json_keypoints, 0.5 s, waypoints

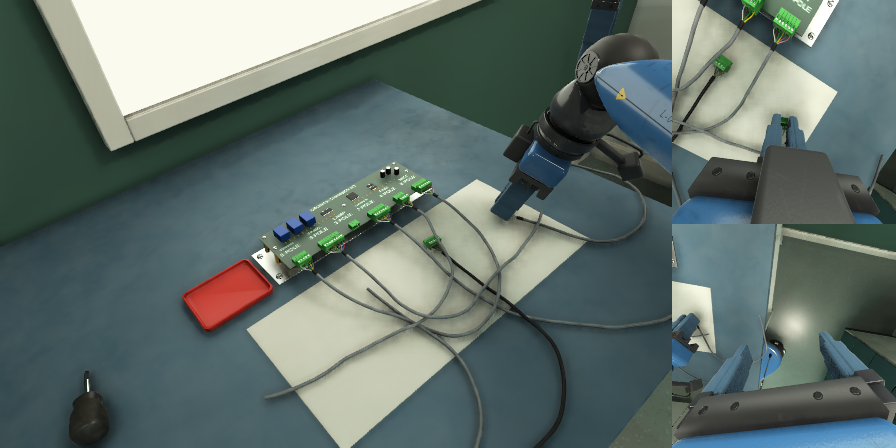R 645 -104 175, 1 0 -100, 52 -86 0, 94. L 558 119 23, 31 19 -93, 53 -85 0, 11. Camera 206 530 459, 69 -29 -67, -46 -88 -9
{"right": {"points": [643.4, -104.2, 294.8, 615.1, -55.1, 174.7, 674.1, -152.6, 175.0]}, "left": {"points": [520.8, 95.8, 135.0, 565.7, 105.7, 23.2, 549.5, 131.7, 23.2]}}

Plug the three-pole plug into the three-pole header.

{"right": {"points": [643.3, -104.0, 294.9, 615.0, -54.9, 174.7, 674.1, -152.5, 175.1]}, "left": {"points": [522.7, 128.4, 184.7, 565.9, 139.5, 72.8, 556.7, 157.2, 72.8]}}
